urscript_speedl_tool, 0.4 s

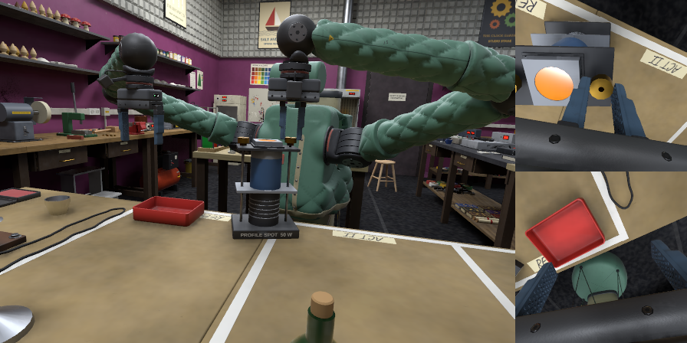R -296 80 788, 0 100 0, -88 0 47, 110. L 78 49 701, 0 100 0, 100 0 -9, 26. Base. Camera 280, 1 19 98, 100 -4 0

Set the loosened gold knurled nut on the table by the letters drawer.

speedl(in_tool([0.000, -0.001, 0.000, 0.00, 0.00, 0.00]), a=5) # right
rq_move(0) # right
speedl(in_tool([0.000, 0.000, -0.003, 0.00, 0.01, -2.05]), a=5) # left
rq_move(209) # left
set_base([0.000, 0.000, 0.000])
